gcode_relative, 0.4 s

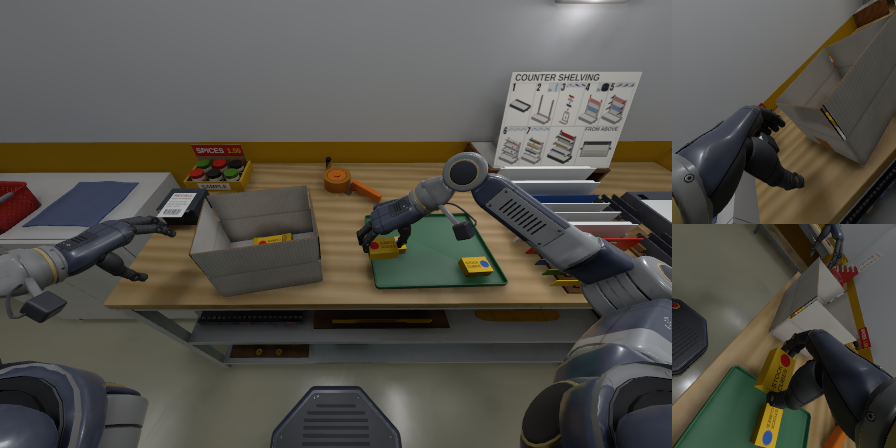R 442 -114 131, 9 1 -100, -7 100 0, 65, tips 15 8 125, 24 88 125, 6 88 126, -10 42 56, -22 41 51. L 383 381 178, 35 -13 -93, -87 32 -38, 84, tips 15 3 125, 21 -96 125, 4 -96 126, -13 -97 122, -28 -97 106. Base. Head 0 47. Camera 112 0 567, 68 0 -74, 0 -100 0

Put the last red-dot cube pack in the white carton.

T1 G91 G1 X8.9 Y62.7 Z92.2 A-1.6 B-0.5 C1.8 S50.0
T2 G91 G1 X0.0 Y0.3 Z-0.1 A0.0 B0.0 C0.0 S83.3
